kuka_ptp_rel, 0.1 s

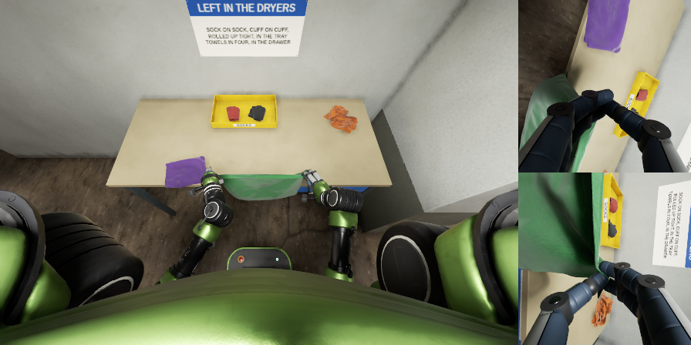R joints 10 -28 134 12 -84 -29, 436 -195 1088, 85 31 -43, 40 15 90, 0, tips 0 -2 145, 12 2 147, -12 3 147. L joints -30 -30 129 -70 -53 -109, 430 192 1087, 61 22 -77, 72 26 64, 0, tips 0 4 145, 12 1 146, -12 -5 148. Torso joints 798. Base. Head 0 63. Camera 94 0 1784, 45 0 -89, 0 -100 0

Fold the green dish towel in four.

R: PTP_REL {A1 -0.33, A2 0.57, A3 -1.33, A4 -0.42, A5 -0.01, A6 0.23}
L: PTP_REL {A1 0.39, A2 0.40, A3 -1.52, A4 -0.69, A5 0.71, A6 1.20}
